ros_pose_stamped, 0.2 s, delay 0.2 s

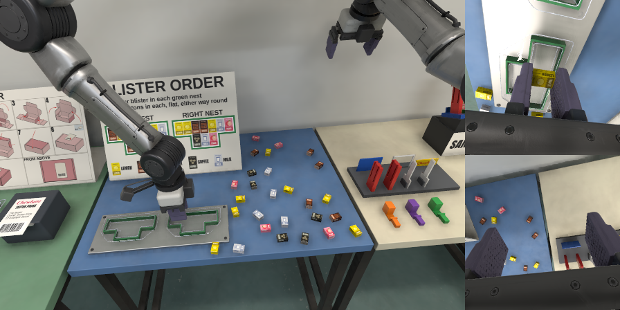R 269 -135 324, 37 0 -93, 0 -100 0, 94. L -13 350 53, 0 0 -100, 100 2 0, 25. Base. Camera -456 207 576, 78 0 -63, -6 -100 -6
right_pose: {position: {x: 0.2691, y: -0.1349, z: 0.3235}, orientation: {x: 0.982, y: 0.001, z: 0.191, w: 0.001}}
right_gripper: {position: 0.0940}
left_pose: {position: {x: -0.0133, y: 0.3496, z: 0.0526}, orientation: {x: 0.701, y: 0.714, z: -0.001, w: 0.000}}
left_gripper: {position: 0.0247}
base: {forward: 0.0000, left: 0.0000, turn_left: 0.000}

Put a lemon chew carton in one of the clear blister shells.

right_pose: {position: {x: 0.2690, y: -0.1350, z: 0.3235}, orientation: {x: 0.982, y: 0.001, z: 0.190, w: 0.001}}
left_pose: {position: {x: -0.0096, y: 0.3667, z: 0.0453}, orientation: {x: 0.707, y: 0.707, z: -0.001, w: 0.000}}
left_gripper: {position: 0.0198}
base: {forward: 0.0000, left: -0.0001, turn_left: 0.000}
